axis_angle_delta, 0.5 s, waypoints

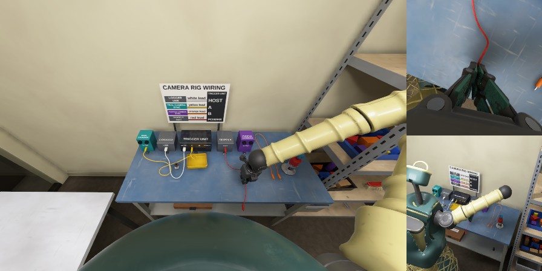R 486 -227 72, 12 3 -99, 15 -99 -1, 2. Base. Camera 131 0 781, 70 0 -72, 0 -100 0

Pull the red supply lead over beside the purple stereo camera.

position: 12.8 -5.1 -1.8; rotation: 0.17 -0.86 0.48 18.7; gripper: 0.0
base: 0.0 0.0 0.0
